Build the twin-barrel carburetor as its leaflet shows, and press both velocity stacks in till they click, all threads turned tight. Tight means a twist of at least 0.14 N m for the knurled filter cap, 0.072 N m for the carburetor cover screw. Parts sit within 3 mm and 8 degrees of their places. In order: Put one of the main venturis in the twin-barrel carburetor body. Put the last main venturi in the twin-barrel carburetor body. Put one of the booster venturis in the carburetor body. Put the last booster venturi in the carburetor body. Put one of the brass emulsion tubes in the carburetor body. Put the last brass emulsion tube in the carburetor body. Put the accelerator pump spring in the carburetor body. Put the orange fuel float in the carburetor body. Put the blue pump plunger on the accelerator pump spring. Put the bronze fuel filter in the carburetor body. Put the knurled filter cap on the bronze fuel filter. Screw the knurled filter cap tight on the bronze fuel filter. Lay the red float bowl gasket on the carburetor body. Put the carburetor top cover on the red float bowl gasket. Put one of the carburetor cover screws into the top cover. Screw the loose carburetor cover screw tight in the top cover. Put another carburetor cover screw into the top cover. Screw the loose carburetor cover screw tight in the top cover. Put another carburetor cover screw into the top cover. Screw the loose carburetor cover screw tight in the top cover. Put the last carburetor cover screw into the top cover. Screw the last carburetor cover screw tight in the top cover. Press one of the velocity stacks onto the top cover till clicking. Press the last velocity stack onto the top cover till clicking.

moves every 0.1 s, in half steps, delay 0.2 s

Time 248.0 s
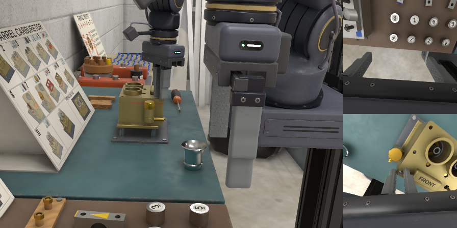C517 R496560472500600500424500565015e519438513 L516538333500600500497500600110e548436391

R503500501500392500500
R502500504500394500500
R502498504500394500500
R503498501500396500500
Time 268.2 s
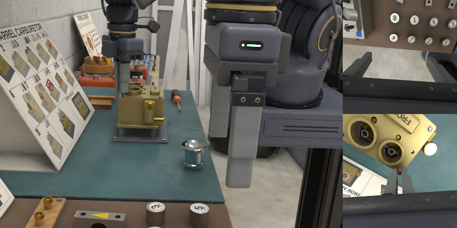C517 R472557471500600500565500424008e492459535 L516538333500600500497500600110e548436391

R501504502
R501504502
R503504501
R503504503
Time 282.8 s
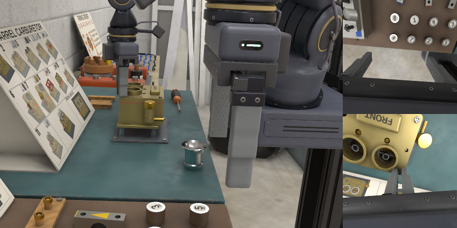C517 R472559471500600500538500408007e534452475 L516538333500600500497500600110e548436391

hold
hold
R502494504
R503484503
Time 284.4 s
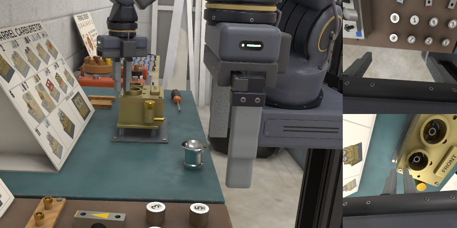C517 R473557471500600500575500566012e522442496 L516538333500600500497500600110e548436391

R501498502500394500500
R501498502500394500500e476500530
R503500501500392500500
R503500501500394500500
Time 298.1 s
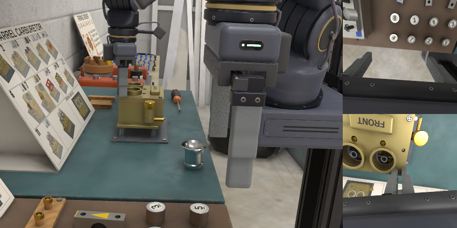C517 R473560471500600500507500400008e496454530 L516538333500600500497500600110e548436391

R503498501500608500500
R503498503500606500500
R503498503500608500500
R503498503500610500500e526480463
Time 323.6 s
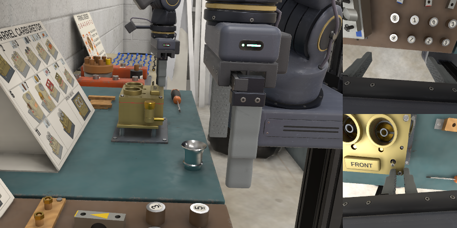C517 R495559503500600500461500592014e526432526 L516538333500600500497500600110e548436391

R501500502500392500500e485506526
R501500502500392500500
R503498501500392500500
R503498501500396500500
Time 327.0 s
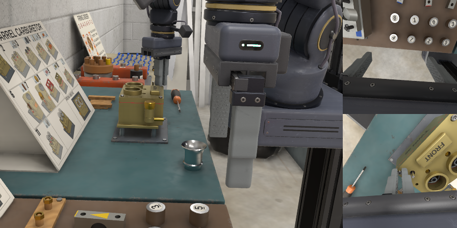C517 R495559503500600500419500441008e518436541 L516538334500600500497500600110e548436391

R503500501500608500500
R503500501500606500500
R501500502500608500500
R501500502500608500500
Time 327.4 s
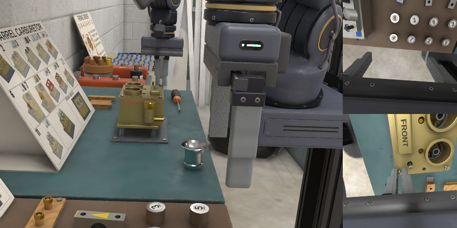C517 R495559503500600500402500520007e521434534 L516538334500600500497500600110e548436391

R501500502498610501500
R501500502500606500500e520494459
R501500502500606500500
R501500502501608502500
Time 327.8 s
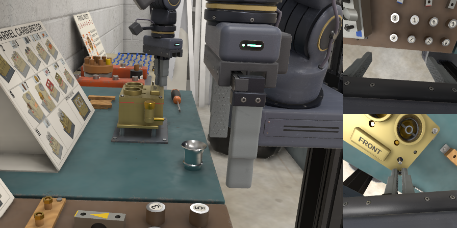C517 R495559503501600500448500585008e525432527 L516538333500600500497500600110e548436391

R501500502501606502500
R501500502500608500500
R501500502500606500500
R501500502501606502500
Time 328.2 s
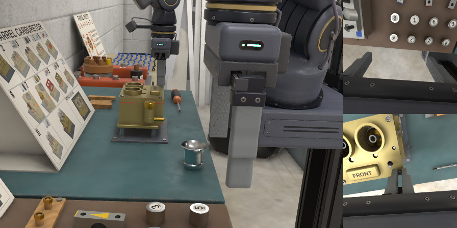C517 R495559503501600500528500596007e529432518 L516538333500600500497500600110e548436391

R501500502501608502500
R501500502500608500500
R501500502500608500500
R501500502500608500500
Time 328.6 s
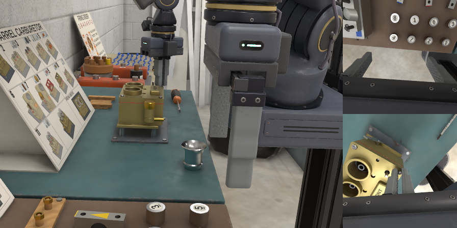C517 R495559503500600500589500545007e533432509 L516538333500600500497500600110e548436391

R502500504501606502500
R502500504501606502500
R502500504500606500500
R502500504500606500500
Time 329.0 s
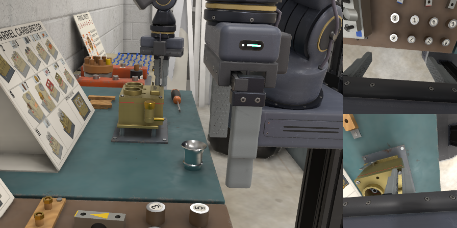C517 R495559503500600500593500464007e537435499 L516538333500600500497500600110e548436391

R502500504502608499500
R502500504502606499500
R501500502500584500500
R501500502501538502500
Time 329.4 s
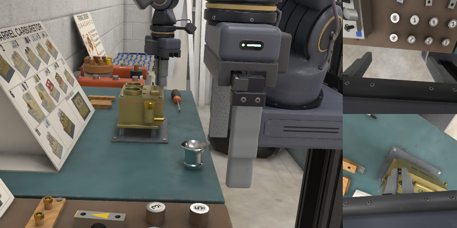C517 R495559503501600500537499407008e542440487 L516538333500600500497500600110e548436391

hold
hold
R501500502500500500510
R501500502500500500507
hold
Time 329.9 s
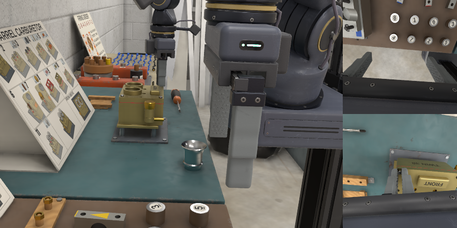C517 R495559503500600500521500402008e543441484 L516538333500600500497500600110e548436391

hold
hold
R503500503
R503498503500492500500
R503498501500454500500
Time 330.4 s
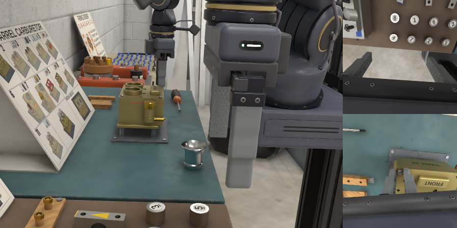C517 R495559503500600500521500402015e543441484 L516538333500600500497500600110e548436391

R503500501500414500500
R503500503500396500500
R502498504500392500500
R501498502500394500500
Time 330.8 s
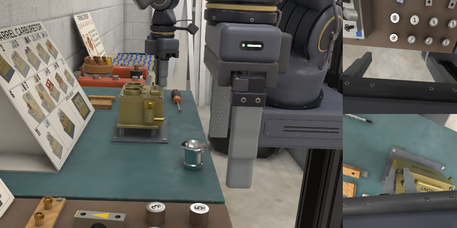C517 R495560503500600500561500421015e540437492 L516538333500600500497500600110e548436391

R503500501500392500500
R503500501500390500500
R501498502500394500500
R501498502500392500500
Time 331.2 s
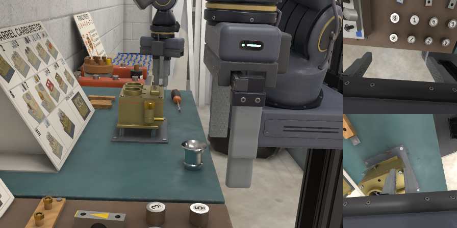C517 R495560503500600500600500491015e535433503 L516538333500600500497500600110e548436391

R503500501500392500500
R503500501499394498500
R501498502499394498500
R502498504500394500500
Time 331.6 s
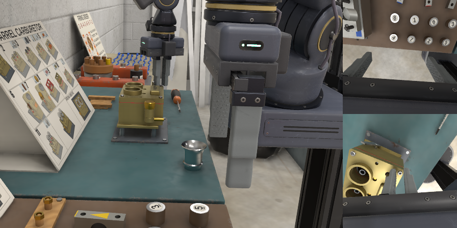C517 R495560503500600500573500568015e531432513 L516538333500600500497500600110e548436391

R503498503500396500500
R503500501500396500500
R501500502500394500500
R501500502500392500500
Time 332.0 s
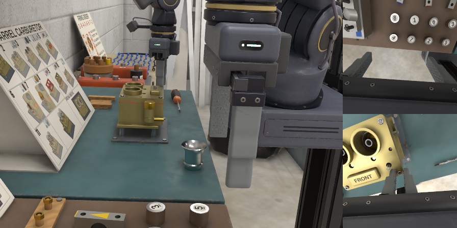C517 R495559503500600500501500600015e527432522 L516538333500600500497500600110e548436391

R503498501500392500500
R503498501500394500500
R503500503500392500500
R502500504500392500500
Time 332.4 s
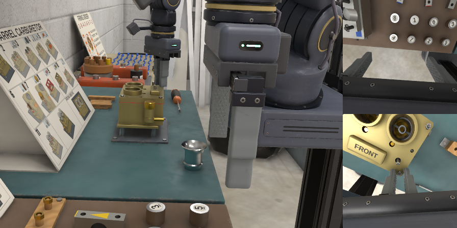C517 R495559503500600500427500569015e523433530 L516538333500600500497500600110e548436391

R501498502500394500500
R501498502500394500500
R503500501500394500500
R503500501500392500500
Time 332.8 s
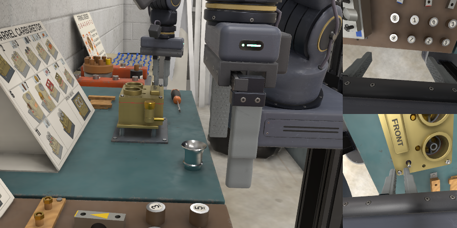C517 R495559503500600500400500493015e520435538 L516538333500600500497500600110e548436391

R503500501500394500500
R503500501500392500500e486510523
R502500504500392500500
R502500504500392500500
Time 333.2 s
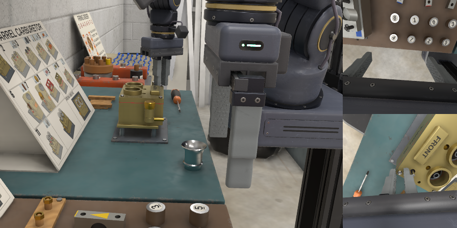C517 R495559503500600500437500422015e517437544 L516538333500600500497500600110e548436391

R503498501500392500500
R503498501500392500500
R501500502499402498500
R501500502499440498500
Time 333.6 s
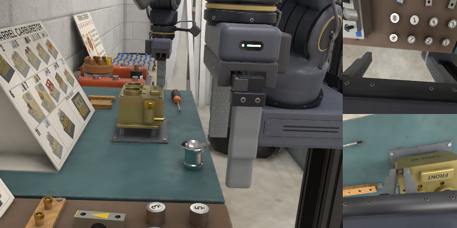C517 R495559503500600500516500401015e514441550 L516538333500600500497500600110e548436391

R501500502500480500500
hold
hold
R503498501498500501486
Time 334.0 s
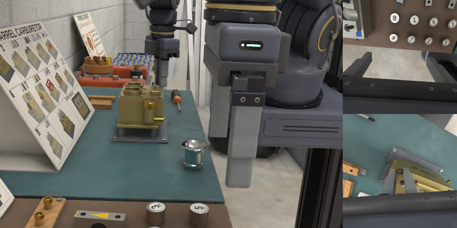C517 R495560503500600500551500414015e512442552 L516538333500600500497500600110e548436391

hold
hold
hold
hold
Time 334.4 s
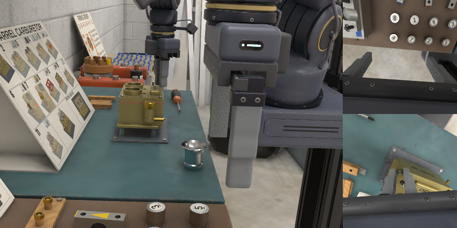C517 R495559503500600500551500414012e513442552 L516538333500600500497500600110e548436391

hold
R501500502500508500500
R501500502500546500500
R501500502500588500500
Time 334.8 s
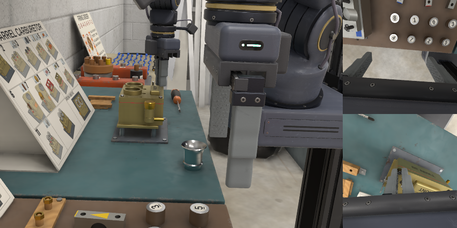C517 R495559503500600500550500413008e513442552 L516538333500600500497500600110e548436391

R501500502500604500500
R501500502500606500500
R501500502500608500500
R501500502500608500500
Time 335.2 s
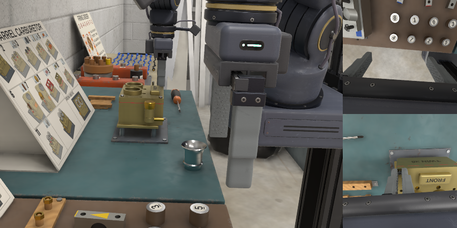C517 R495559503500600500488500401008e515439547 L516538333500600500497500600110e548436391

R501500502500606500500e518484464
R501500502500606500500
R501500502503606501500
R501500502502608499500
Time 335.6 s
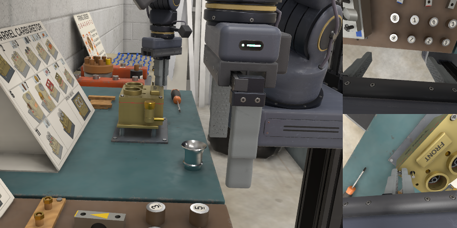C517 R495559503500600499419500441008e519436540 L516538333500600500497500600110e548436391

R501500502500606500500
R501500502500608500500
R501500502500606500500
R501500502501608502500
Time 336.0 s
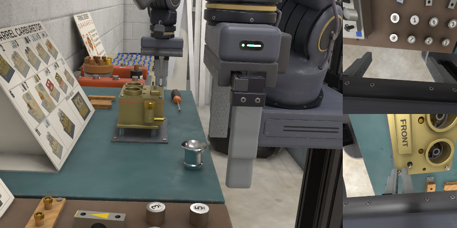C517 R495559503500600500402500520008e522434533 L516538333500600500497500600110e548436391

R501500502501608502500
R501500502500608500500
R501500502500608500500
R501500502501606502500
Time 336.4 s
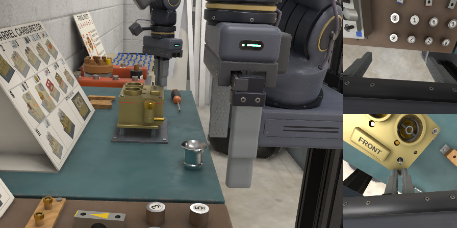C517 R495559503500600500449500586008e525432526 L516538333500600500497500600110e548436391

R501500502501606502500
R501500502500606500500
R501500502498608501500
R501500502501608502500
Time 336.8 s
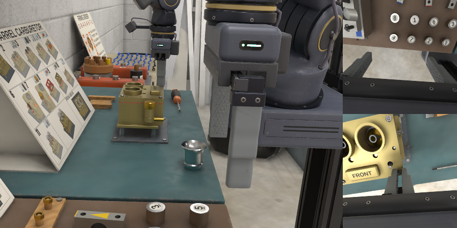C517 R495560503500600500527500596008e529432518 L516538333500600500497500600110e548436391

R501500502501608502500
R501500502500606500500
R501500502500606500500
R501500502500608500500
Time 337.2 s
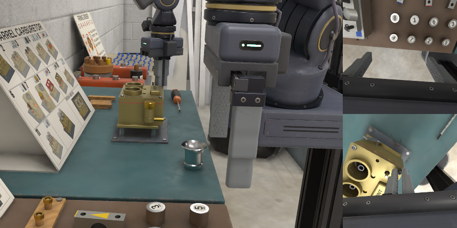C517 R495560503500600500589500545007e533432509 L516538333500600500497500600110e548436391

R501500502501608502500
R501500502501606502500
R501500502501604502500
R501500502500606500500
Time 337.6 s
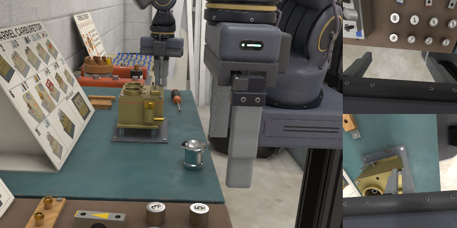C517 R495560503500600500593500464007e537435498 L516538333500600500497500600110e548436391

R501500502500608500500
R501500502500600500500
R501500502501560502500
R501500502501522502500
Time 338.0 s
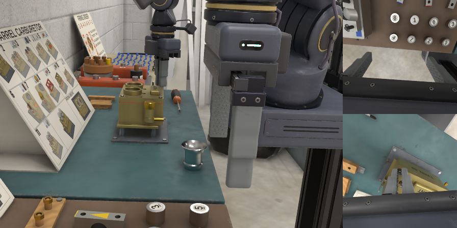C517 R495560503500600500539500408007e542440487 L516538333500600500497500600110e548436391

R501500502500502500500
hold
R501500502500498500510
R501500502500498500507
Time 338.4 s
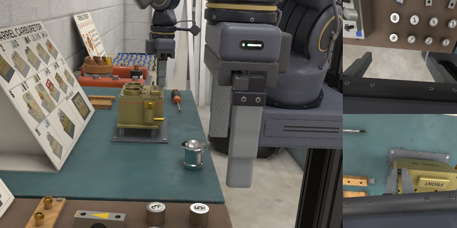C517 R495560503500600500520500402007e542441485 L516538334500600500497500600110e548436391

hold
hold
hold
hold
R505500502500492500500
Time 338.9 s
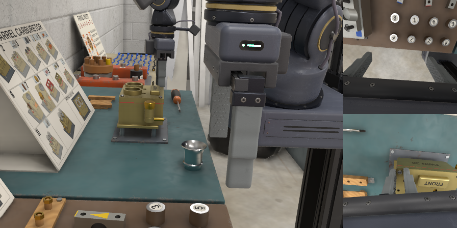C517 R495560503500600500521500402014e542441485 L516538333500600500497500600110e548436391

R505500502500454500500
R503500503500412500500
R502498504500394500500
R501498502500392500500
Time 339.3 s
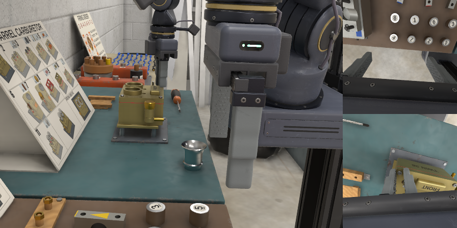C517 R495560503500600500553500415014e540438490 L516538333500600500497500600110e548436391

R503498501500392500500
R503500501500394500500
R503500501500394500500
R501498502500394500500
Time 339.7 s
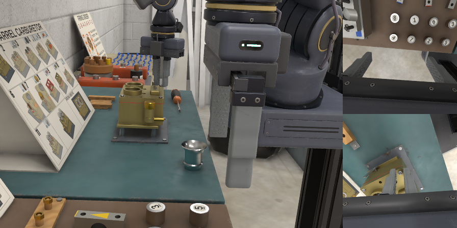C517 R495560503500600500598500482014e536434501 L516538333500600500497500600110e548436391

R501498502500394500500
R501500502500392500500
R503500503499394498500
R503498501500392500500
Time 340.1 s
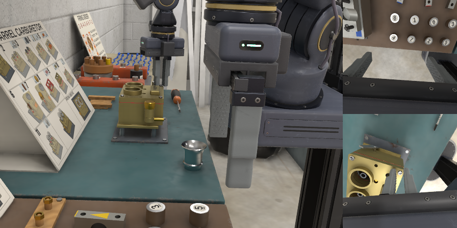C517 R495560503500600500580500559014e532432511 L516538333500600500497500600110e548436391

R501498502500396500500
R501500502500392500500
R501500502500394500500
R503498503500394500500
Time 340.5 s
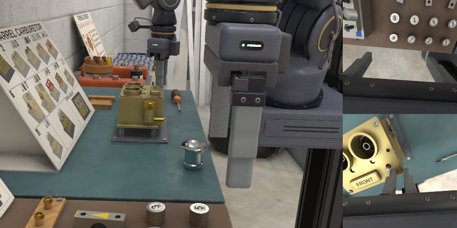C517 R495560503500600500510500599014e527432521 L516538333500600500497500600110e548436391

R503498503500394500500
R503500501500394500500
R503500501500394500500
R501500502500392500500
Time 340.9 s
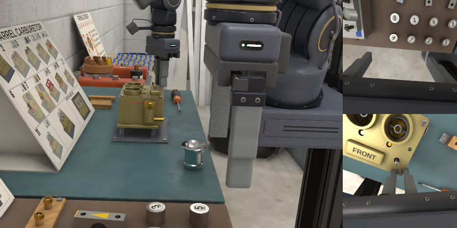C517 R495560503500600500434500576014e524433529 L516538333500600500497500600110e548436391

R501500502500394500500e487506525
R501498502500392500500
R503498501500392500500
R503500503500394500500
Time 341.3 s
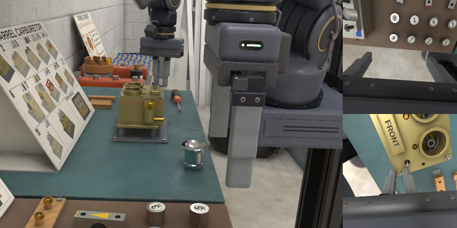C517 R495560503500600500400500503014e521434536 L516538333500600500497500600110e548436391

R503500503500392500500
R501498502500394500500
R501498502500394500500
R503500501500394500500
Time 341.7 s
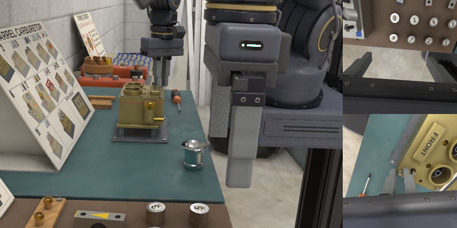C517 R495560503500600500430500428014e517437542 L516538333500600500497500600110e548436391

R503500501500392500500
R501500502498392501500
R501500502498394501500
R503500503500400500500
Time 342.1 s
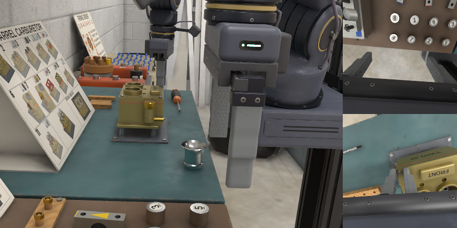C517 R495560503500600500504500400014e514440549 L516538333500600500497500600110e548436391

R503500501500438500500
R501498502500480500500
R501498502
hold
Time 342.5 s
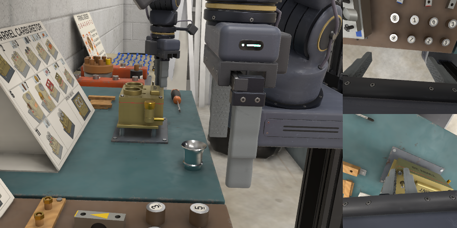C517 R495560503500600500551500414014e512442552 L516538333500600500497500600110e548436391

R503500501500500500486
hold
hold
hold
hold
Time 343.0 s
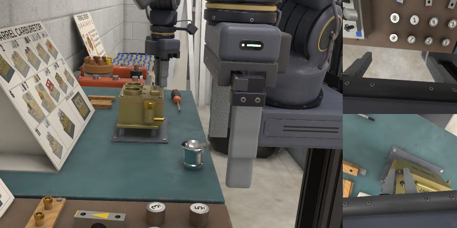C517 R495560503500600500551500414009e512442552 L516538333500600500497500600110e548436391

hold
R501498502500508500500
R501500502500546500500
R501500502500586500500
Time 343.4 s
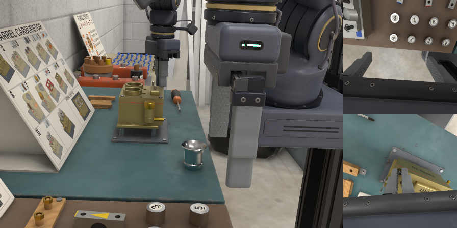C517 R495560503500600500548500412007e512442552 L516538333500600500497500600110e548436391

R501500502500604500500
R501500502501606502500
R501500502501610502500
R501500502500610500500e519482466
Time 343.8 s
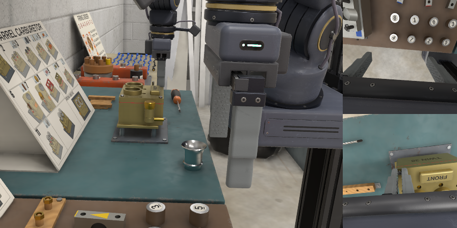C517 R495560503500600500479500402007e515439547 L516538333500600500497500600110e548436391

R501500502500608500500
R501500502501606502500
R501500502501608502500
R501500502500606500500
